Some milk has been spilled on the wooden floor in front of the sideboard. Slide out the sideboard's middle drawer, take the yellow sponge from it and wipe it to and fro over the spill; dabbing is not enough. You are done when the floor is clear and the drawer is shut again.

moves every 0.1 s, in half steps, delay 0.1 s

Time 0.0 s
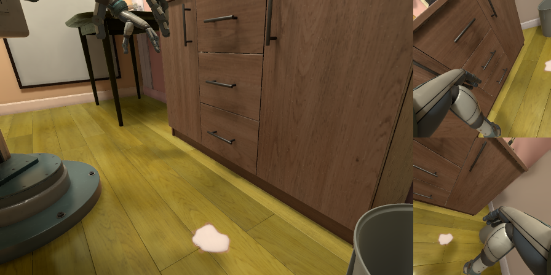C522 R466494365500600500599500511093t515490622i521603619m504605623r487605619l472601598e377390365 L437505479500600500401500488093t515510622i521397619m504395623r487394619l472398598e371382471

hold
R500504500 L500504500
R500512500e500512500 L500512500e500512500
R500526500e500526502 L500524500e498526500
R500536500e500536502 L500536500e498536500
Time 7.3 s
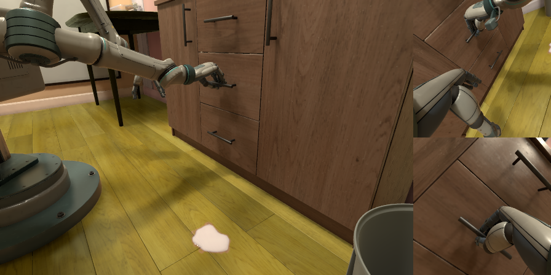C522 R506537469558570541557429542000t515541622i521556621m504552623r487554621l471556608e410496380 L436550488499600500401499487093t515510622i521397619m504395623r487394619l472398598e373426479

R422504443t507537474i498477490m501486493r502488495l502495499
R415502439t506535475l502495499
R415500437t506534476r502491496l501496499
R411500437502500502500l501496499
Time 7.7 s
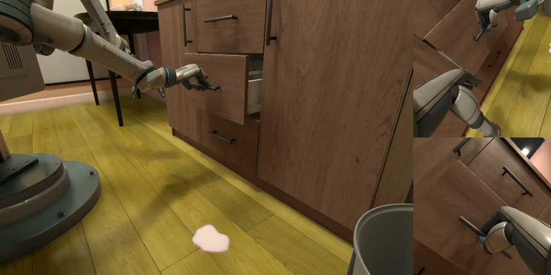C522 R491538458558571541557429542000t516544621i521554621m506549622r486552620l472556608e410485363 L436550488499600500401499487093t515510622i521397619m504395623r487394619l472398598e373426480

R413498439
R413498437
R413498439
R416498442
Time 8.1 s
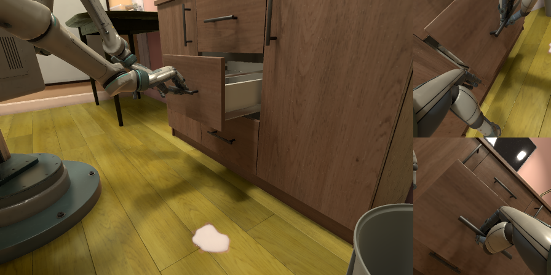C522 R472538445557571541557429542000t517544621i522554621m506549622r487551620l472556607e407477347 L436550488499600500401499487093t515510622i521397619m504395623r487394619l472398598e373426480

R424498445
R438498456
R457498469
R477498483l501497499
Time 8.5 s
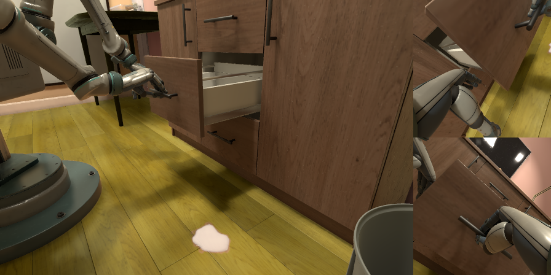C522 R458538435557571541557429542000t517544621i522553621m506548622r487551620l472556607e401472336 L436550488499600500401499487093t515510622i521397619m504395623r487394619l472398598e373426480

hold
Rl500501500
hold
Rl500501500
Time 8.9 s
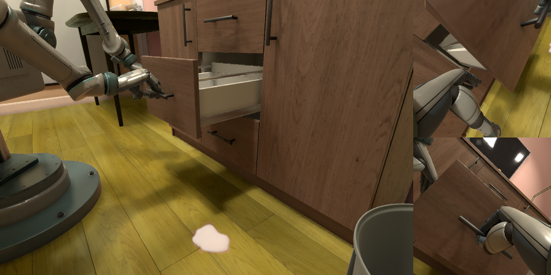C522 R457538434557571541557429542000t517544621i522553621m506548622r487551620l473557607e400472334 L436550488499600500401499487093t515510622i521397619m504395623r487394619l472398598e373426479

R493498494
R489498492
R486496491
R486496491
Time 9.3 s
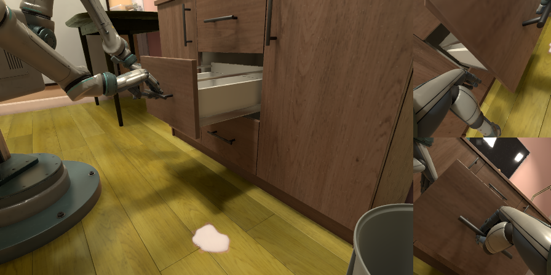C522 R456538433557571541557430542000t517544620i522554621m506549622r487551620l473558607e400472333 L436550488499600500401499487093t515510622i521397619m504395623r487394619l472398598e373426479

R486498491
R486498491
R488496491
R488496491
